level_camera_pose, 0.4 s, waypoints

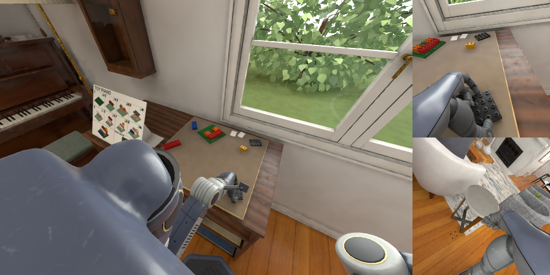R 527 355 -173, 2 100 1, 2 1 -100, 96, tips 15 -12 123, 21 106 124, 4 106 125, -13 107 122, -28 104 102. L 127 569 281, 46 88 -9, -18 0 -98, 34, tips 17 -13 115, 16 -81 115, 6 -44 71, -10 -40 64, -21 -40 58. Base. Head 48 43. Camera 1370, 0 68 73, 100 0 0
R632589207502600501502501400096t500500500i500500500m500500500r500500500l500500500 L532642320546588491482500402034t500500500i500500500m500500500r500500500l500500500 B500500500 E500500

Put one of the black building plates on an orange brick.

L531637324546588492485499401020t499492496i501508496m500500497r500500497l500499497 E499500
